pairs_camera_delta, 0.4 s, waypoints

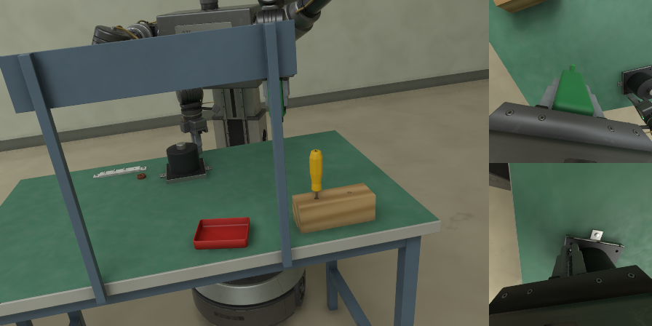R -161 -46 1428, 10 91 41, 54 29 -79, 8. L 92 -174 1159, 10 91 41, -94 -4 33, 42. Base. Camera 575, -10 -91 -41

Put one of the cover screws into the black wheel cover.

R: position x=+1 y=+5 z=+2 rotation rx=-0.2 ry=-0.2 rz=-0.1 grip=-7 | L: position x=+1 y=-1 z=+0 grip=-12 | base forward=+0 left=+0 turn_left=+0.0
